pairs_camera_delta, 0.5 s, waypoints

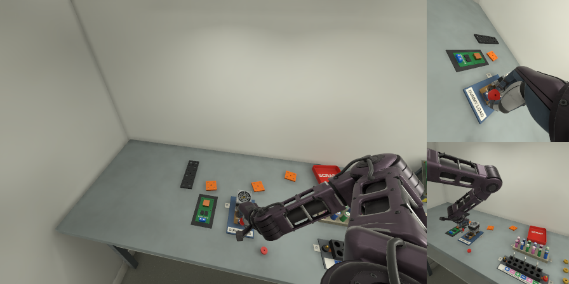R 109 286 656, 0 75 66, -26 -64 72, 10, tips 12 22 105, 13 54 105, 6 37 55, -8 36 49, -18 35 44. Base. Camera 759, 0 -75 -66

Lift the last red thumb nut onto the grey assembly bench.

position x=+5 y=+91 z=+9 rotation rx=-0.2 ry=+0.0 rz=-0.1 grip=-10 thumb thumb_x=+1 thumb_y=+8 thumb_z=-2 index index_x=+1 index_y=-9 index_z=-3 middle middle_x=+0 middle_y=+0 middle_z=+0 ring ring_x=+0 ring_y=+0 ring_z=+0 little little_x=+0 little_y=+0 little_z=+0 | base forward=+0 left=+0 turn_left=+0.0
